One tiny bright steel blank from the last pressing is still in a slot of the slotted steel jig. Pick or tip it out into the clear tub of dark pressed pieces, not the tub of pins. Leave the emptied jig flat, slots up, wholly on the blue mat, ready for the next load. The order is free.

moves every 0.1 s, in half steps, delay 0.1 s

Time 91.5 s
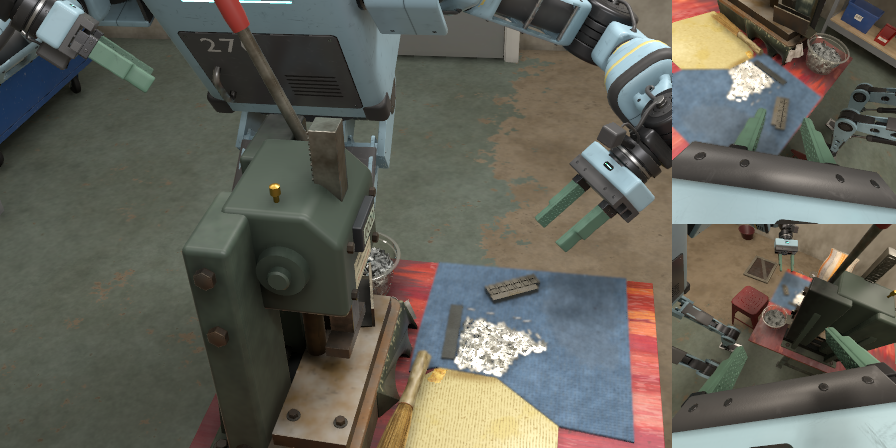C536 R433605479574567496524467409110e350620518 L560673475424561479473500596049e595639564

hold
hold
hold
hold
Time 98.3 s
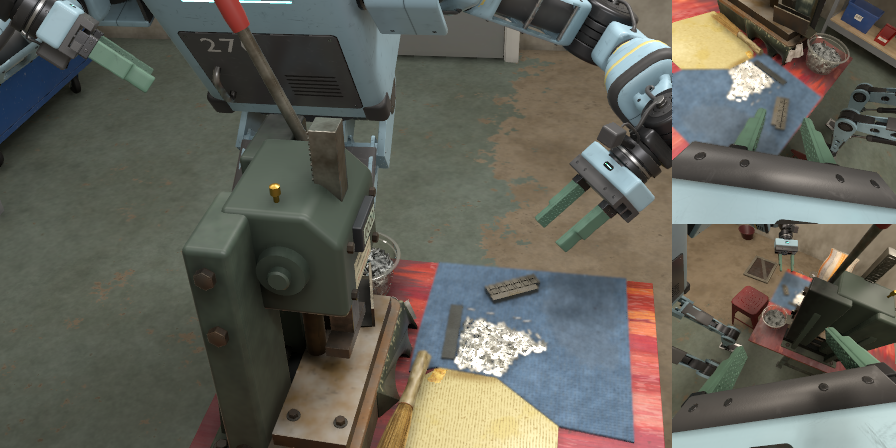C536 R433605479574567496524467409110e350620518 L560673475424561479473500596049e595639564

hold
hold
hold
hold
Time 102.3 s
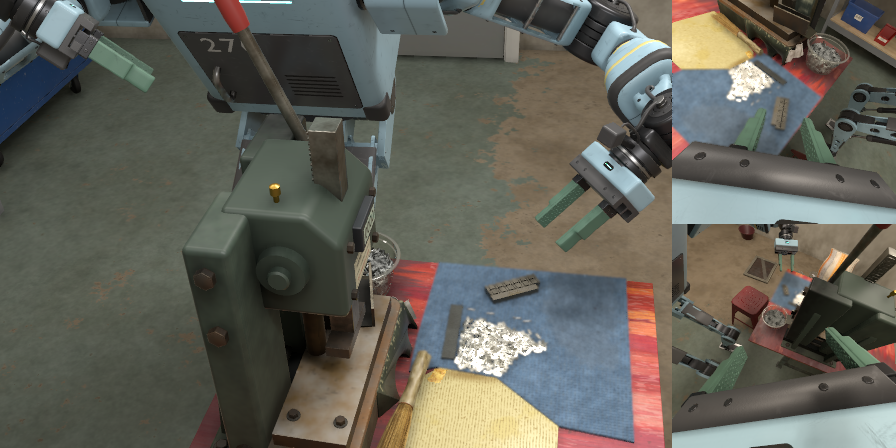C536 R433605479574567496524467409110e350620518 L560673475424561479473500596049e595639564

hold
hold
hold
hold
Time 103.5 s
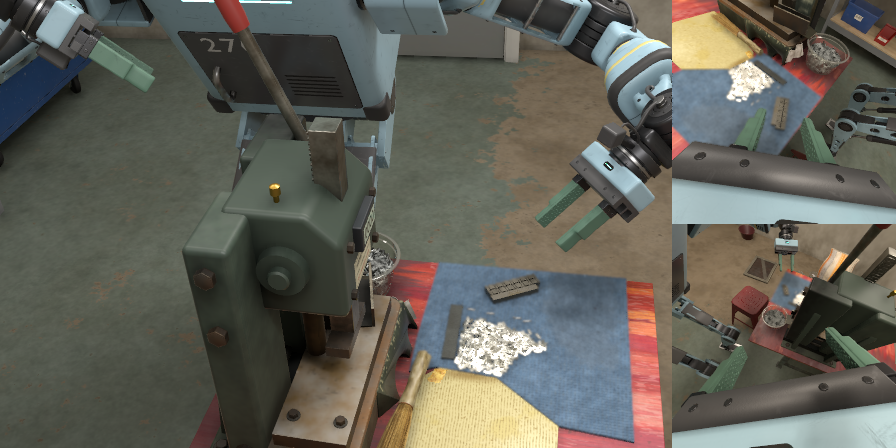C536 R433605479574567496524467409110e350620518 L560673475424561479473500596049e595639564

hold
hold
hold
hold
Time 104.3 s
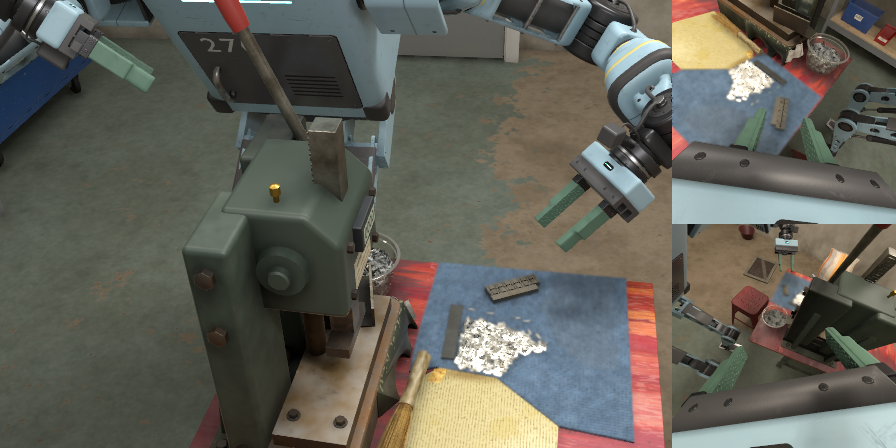C536 R433605479574567496524467409110e350620518 L560673475424561479473500596049e595639564

hold
hold
hold
hold
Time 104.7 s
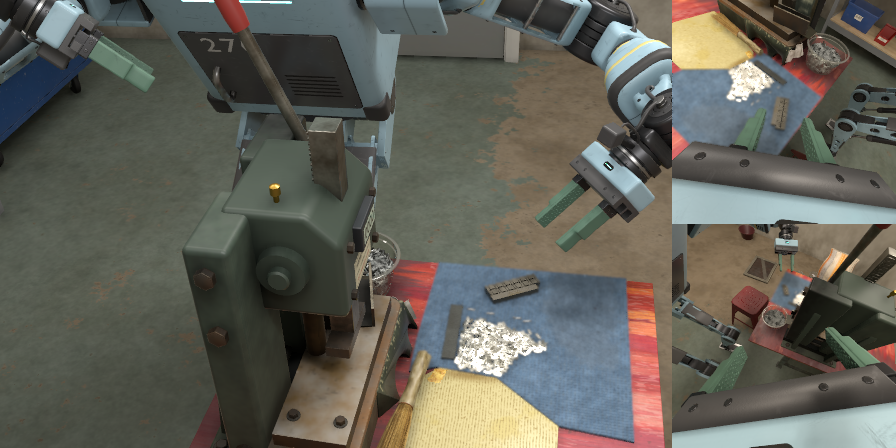C536 R433605479574567496524467409110e350620518 L560673475424561479473500596049e595639564

hold
hold
hold
hold
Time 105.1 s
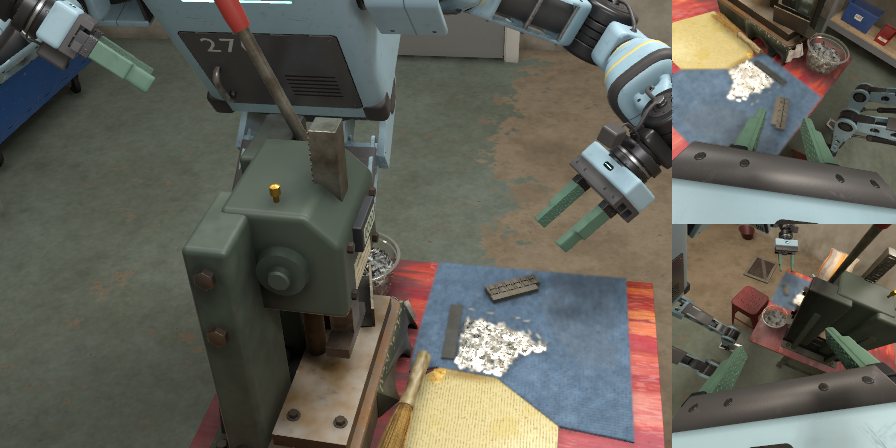C536 R433605479574567496524467409110e350620518 L560673475424561479473500596049e595639564

hold
hold
hold
hold
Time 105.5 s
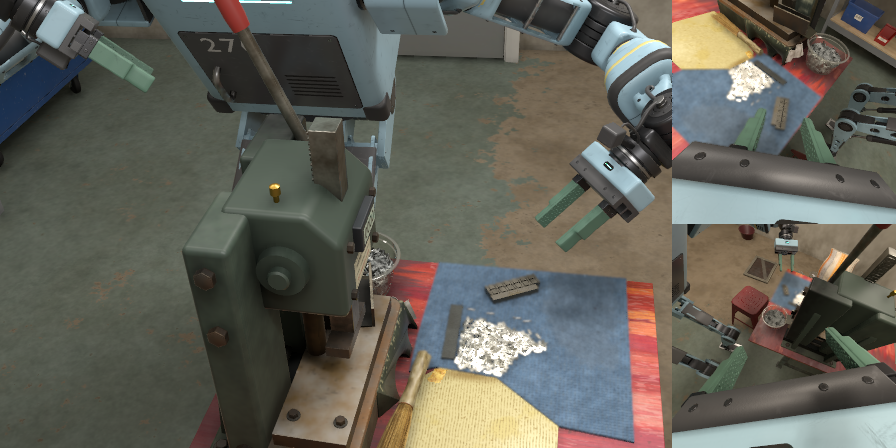C536 R433605479574567496524467409110e350620518 L560673475424561479473500596049e595639564

hold
hold
hold
hold
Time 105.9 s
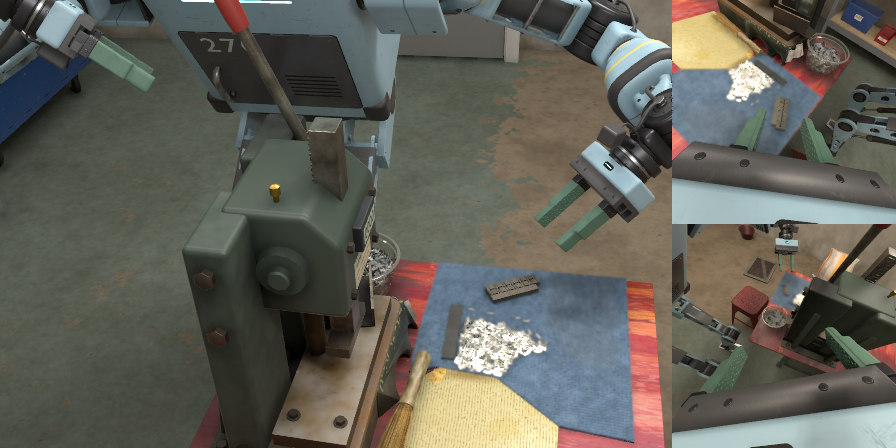C536 R433605479574567496524467409110e350620518 L560673475424561479473500596049e595639564

hold
hold
hold
hold
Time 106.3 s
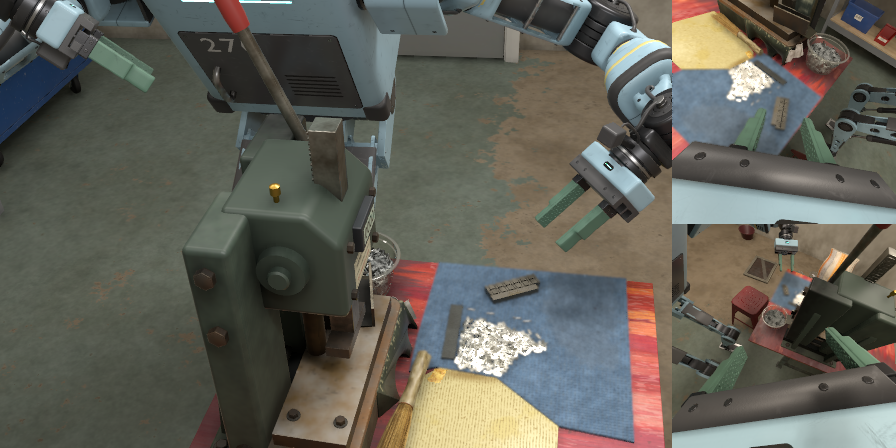C536 R433605479574567496524467409110e350620518 L560673475424561479473500596049e595639564

hold
hold
hold
hold
hold
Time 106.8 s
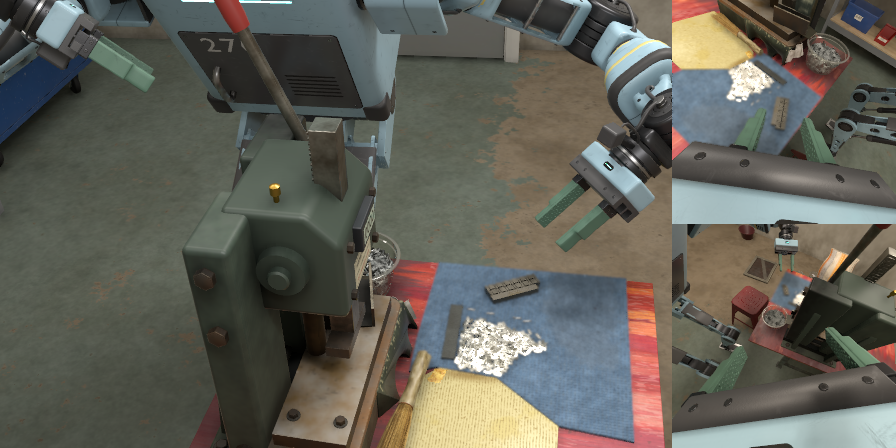C536 R433605479574567496524467409110e350620518 L560673475424561479473500596049e595639564

hold
hold
hold
hold
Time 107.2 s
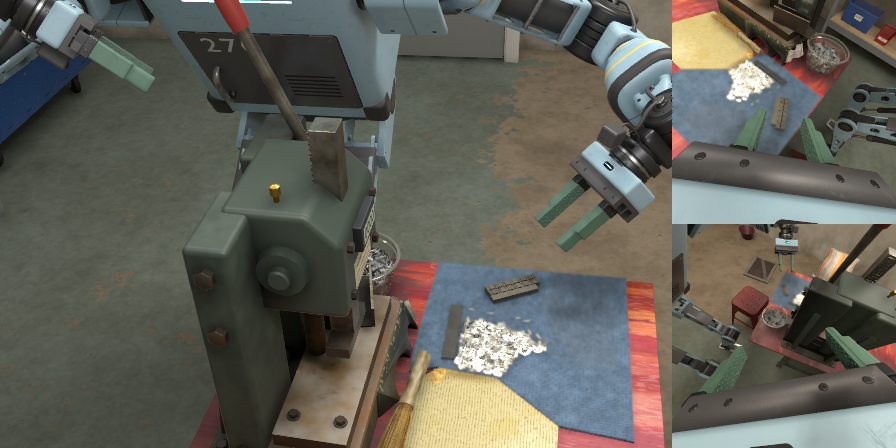C536 R433605479574567496524467409110e350620518 L560673475424561479473500596049e595639564

hold
hold
hold
hold
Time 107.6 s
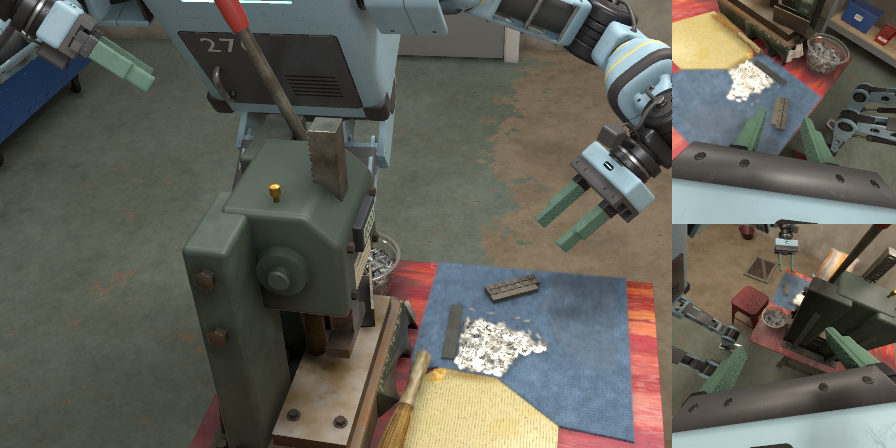C536 R433605479574567496524467409110e350620518 L560673475424561479473500596049e595639564

hold
hold
hold
hold
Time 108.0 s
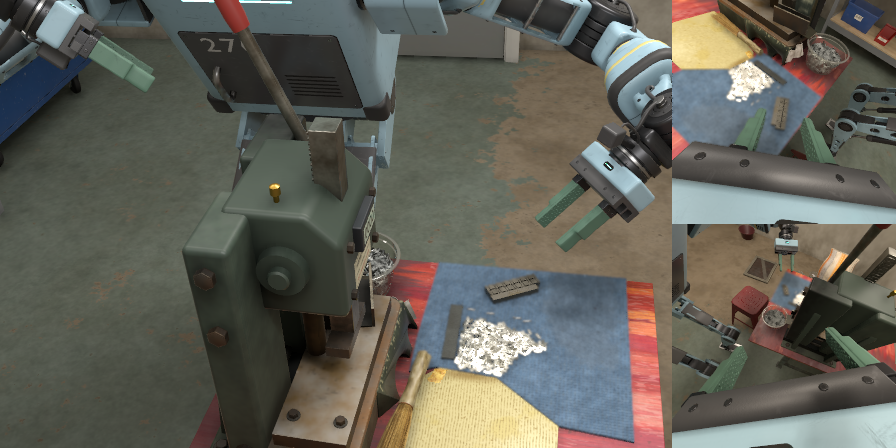C536 R433605479574567496524467409110e350620518 L560673475424561479473500596049e595639564

hold
hold
hold
hold
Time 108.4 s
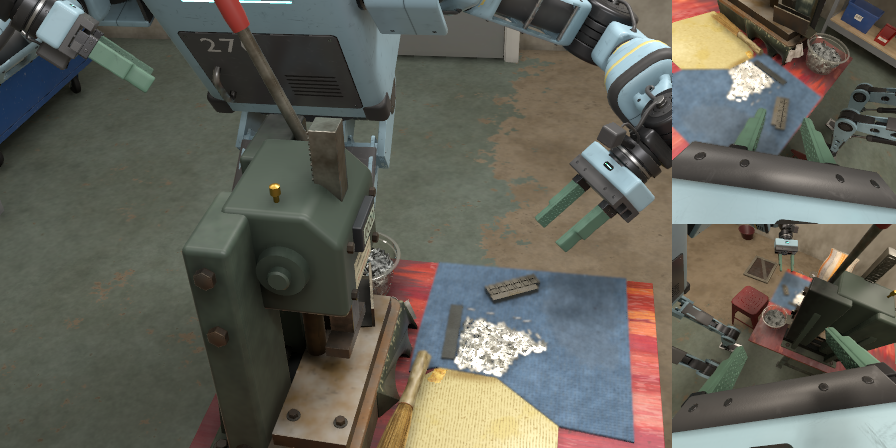C536 R433605479574567496524467409110e350620518 L560673475424561479473500596049e595639564

hold
hold
hold
hold
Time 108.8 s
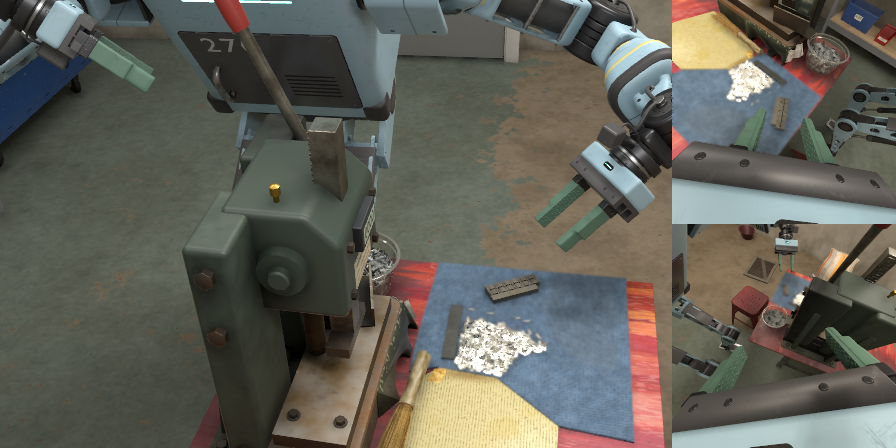C536 R433605479574567496524467409110e350620518 L560673475424561479473500596049e595639564

hold
hold
hold
hold
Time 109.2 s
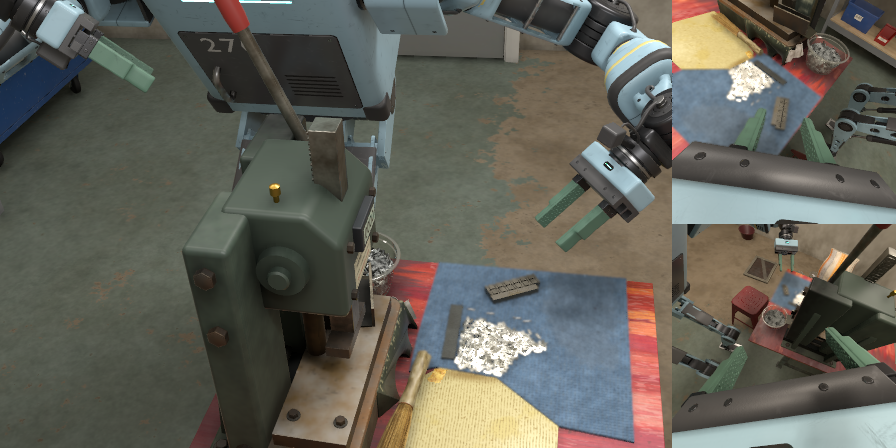C536 R433605479574567496524467409110e350620518 L560673475424561479473500596049e595639564

hold
hold
hold
hold
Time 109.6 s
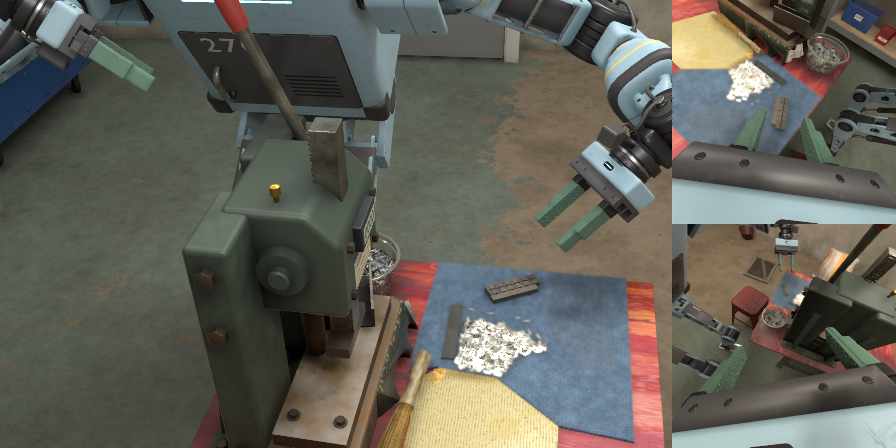C536 R433605479574567496524467409110e350620518 L560673475424561479473500596049e595639564

hold
hold
hold
hold
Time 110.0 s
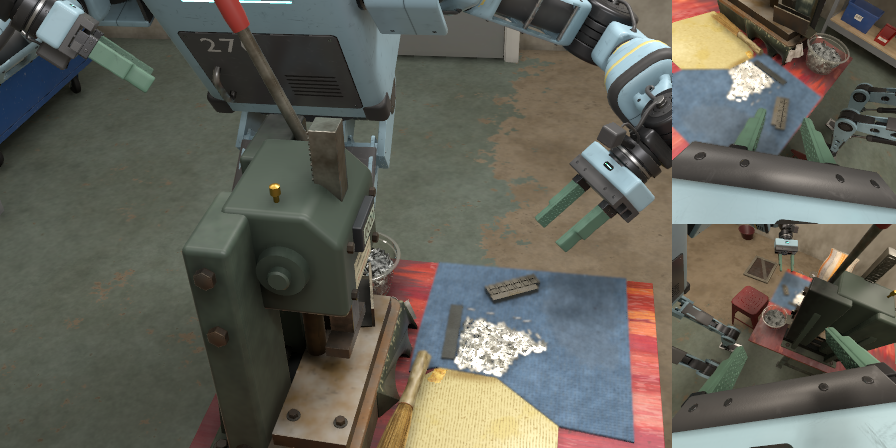C536 R433605479574567496524467409110e350620518 L560673475424561479473500596049e595639564

hold
hold
hold
hold
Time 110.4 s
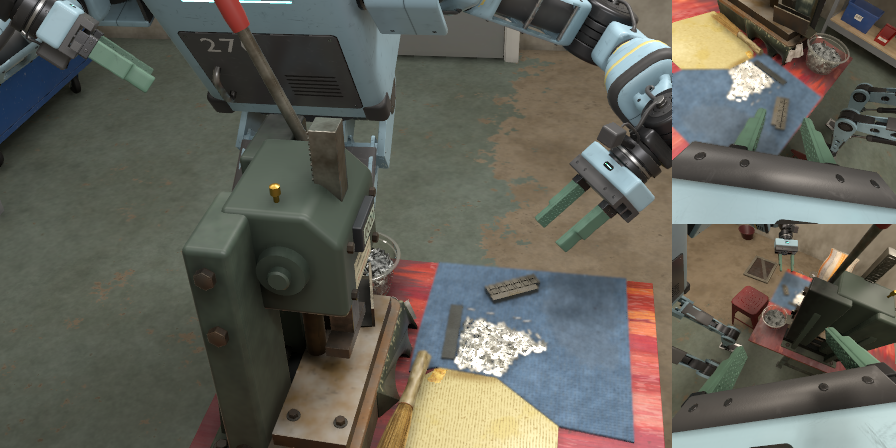C536 R433605479574567496524467409110e350620518 L560673475424561479473500596049e595639564

hold
hold
hold
hold
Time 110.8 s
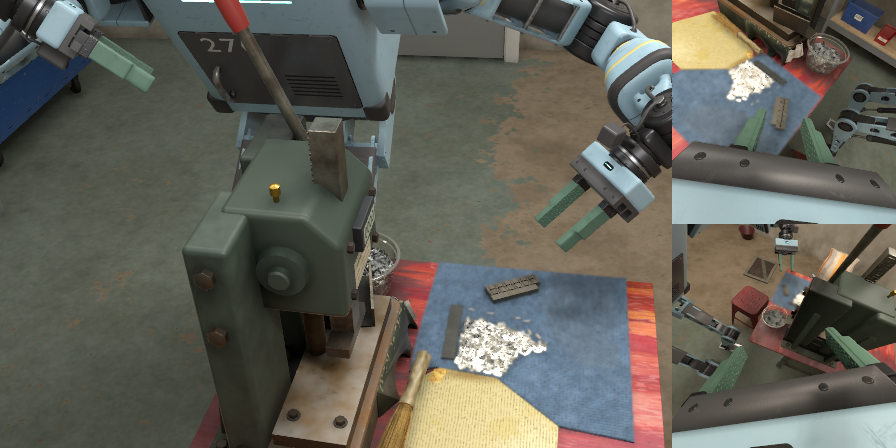C536 R433605479574567496524467409110e350620518 L560673475424561479473500596049e595639564

hold
hold
hold
hold
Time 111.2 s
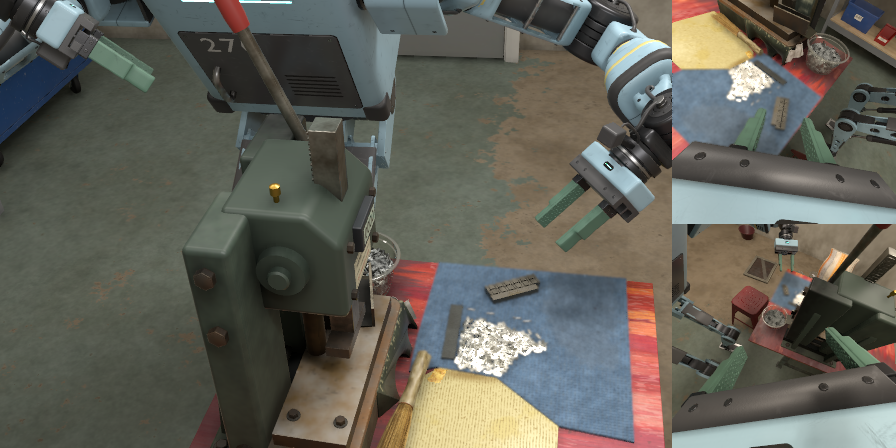C536 R433605479574567496524467409110e350620518 L560673475424561479473500596049e595639564

hold
hold
hold
hold
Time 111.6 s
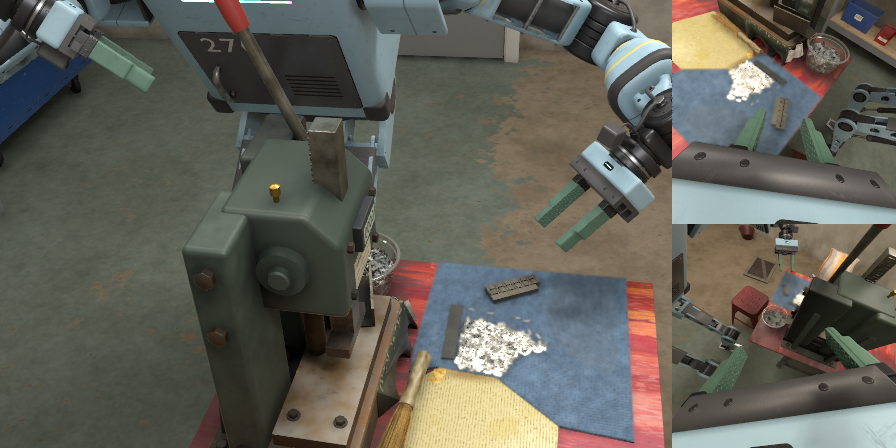C536 R433605479574567496524467409110e350620518 L560673475424561479473500596049e595639564

hold
hold
hold
hold
